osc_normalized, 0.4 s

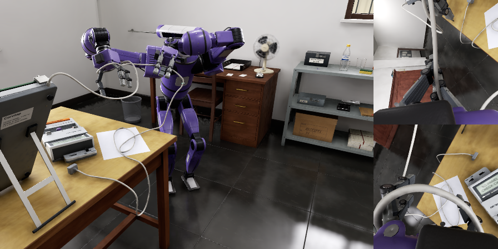R 649 -456 1046, 53 15 -84, -40 -82 -40, 108. L 647 -248 1104, 86 -38 -35, -44 -18 -88, 0. Camera 1815 -473 1376, -88 26 -40, 28 96 1

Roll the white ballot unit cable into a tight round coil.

[-0.289, 0.176, -0.231, 0.114, 0.279, 0.074, -0.69, 0.204, 0.128, 0.175, 0.305, -0.205, -0.076, 1.00]
